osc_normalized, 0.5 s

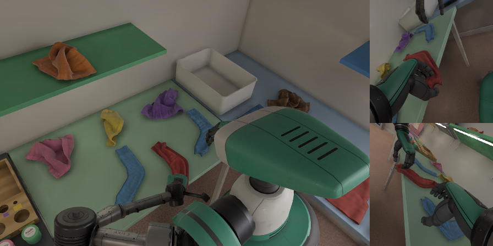R 381 -243 74, 16 28 -95, 50 80 32, 71, tips 15 4 124, 21 89 125, 4 89 125, -13 90 122, -27 91 108. L 321 20 17, 4 -4 -100, -67 74 -6, 40, tips 15 -20 124, 21 -74 126, 4 -77 125, -12 -75 122, -28 -77 109. Base. Camera -58 438 1015, 48 -50 -72, -65 -76 9

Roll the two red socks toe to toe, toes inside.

[0.000, 0.000, 0.000, 0.000, 0.000, 0.000, -0.46, 0.000, 0.000, 0.000, 0.000, 0.000, 0.000, 0.000, 0.000, 0.000, 0.000, 0.000, 0.000, 0.000, 0.000, 0.000, -0.017, 0.024, -0.007, -0.053, -0.035, 0.000, -0.11, -0.001, 0.052, 0.000, 0.000, -0.056, -0.001, 0.000, -0.029, -0.002, 0.000, -0.051, 0.000, -0.001, -0.055, 0.001, 0.000, 0.000, 0.000]
